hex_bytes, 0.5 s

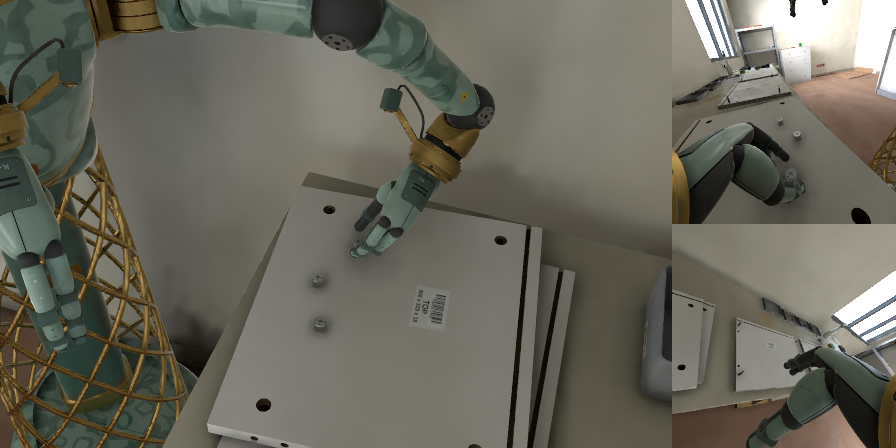R -210 475 377, 0 100 0, 45 0 -90, 81, tips 13 -10 103, 18 89 104, 3 90 105. L 39 696 634, -57 82 9, 14 -1 99, 17, tips 12 -18 104, 13 -60 105, 6 -37 62. Camera 754, 1 73 69, 100 -2 0

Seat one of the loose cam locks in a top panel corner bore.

8008008008008008000008008008008008008008008008008A981373A8724306C1C87800800800800800800800800800
